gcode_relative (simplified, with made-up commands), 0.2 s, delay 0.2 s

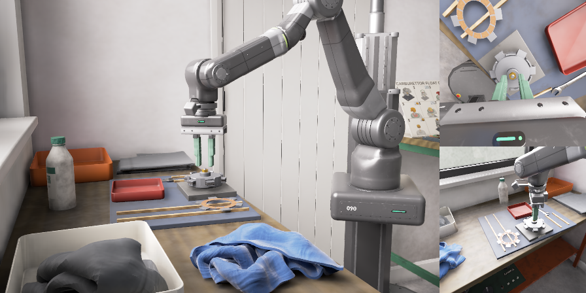R 395 -448 92, 0 0 -100, 2 -100 0, 22. Camera 1455 -118 312, -95 -26 -16, -26 97 -1

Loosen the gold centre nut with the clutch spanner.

G91 G1 X-0.7 Y0.0 Z-4.5
